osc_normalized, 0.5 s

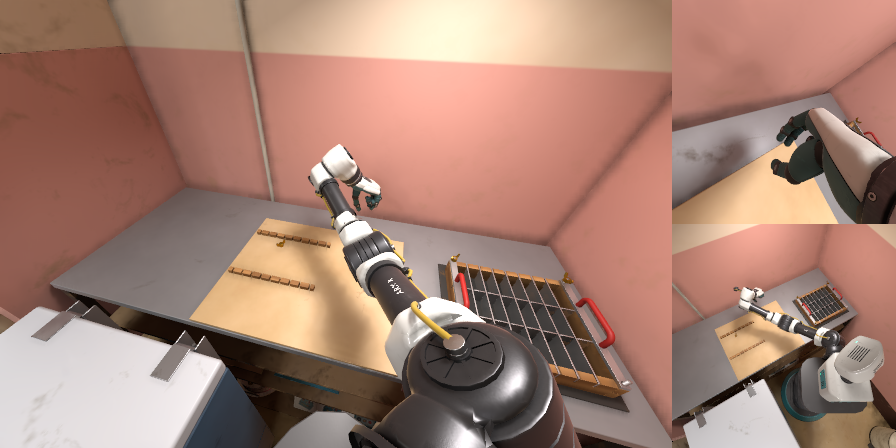R 470 -633 145, -1 -2 -100, -41 -91 3, 29, tips 15 25 124, 24 69 126, 6 69 126, -10 40 66, -21 39 60. Base. Head -45 38. Camera 68 -67 630, 53 -56 -64, -71 -70 2

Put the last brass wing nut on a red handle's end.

[0.110, 0.167, 0.000, 0.003, 0.003, 0.389, 0.40, 0.000, 0.000, 0.000, 0.000, 0.000, 0.000, 0.000, 0.000, 0.000, 0.000, 0.000, 0.000, 0.000, 0.000, 0.000, 0.000, 0.000, 0.000, 0.000, 0.000]
